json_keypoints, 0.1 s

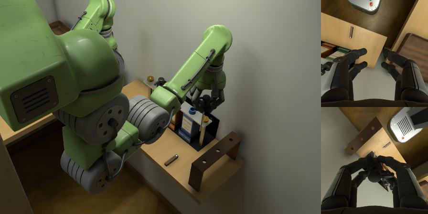R 527 -156 297, -1 -1 -100, -78 63 0, 9, tips 20 -11 145, 18 14 145, -18 13 145, -18 -12 146. L 454 280 228, 0 0 -100, -31 95 0, 36, tips 19 26 146, 18 -25 147, -18 -25 147, -18 25 146. Base. Camera -161 -617 1089, 51 49 -71, 73 -69 5
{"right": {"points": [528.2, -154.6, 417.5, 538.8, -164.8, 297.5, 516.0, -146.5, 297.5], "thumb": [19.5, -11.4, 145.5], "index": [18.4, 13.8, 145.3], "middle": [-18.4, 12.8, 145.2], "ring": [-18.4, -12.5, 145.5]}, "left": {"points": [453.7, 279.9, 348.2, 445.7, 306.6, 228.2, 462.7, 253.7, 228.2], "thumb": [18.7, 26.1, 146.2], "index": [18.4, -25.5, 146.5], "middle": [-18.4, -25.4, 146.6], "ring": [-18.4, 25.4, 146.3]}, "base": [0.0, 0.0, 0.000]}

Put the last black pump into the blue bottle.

{"right": {"points": [559.4, -111.6, 428.5, 569.2, -115.3, 308.5, 550.1, -107.9, 308.5], "thumb": [18.0, 10.5, 134.1], "index": [18.4, -18.1, 127.1], "middle": [-18.4, -18.9, 127.3], "ring": [-18.4, 19.2, 127.3]}, "left": {"points": [453.4, 280.5, 348.1, 445.5, 307.1, 228.1, 462.6, 254.0, 228.1], "thumb": [18.8, 26.6, 146.2], "index": [18.4, -26.2, 147.2], "middle": [-18.4, -25.6, 146.5], "ring": [-18.4, 24.9, 146.9]}}
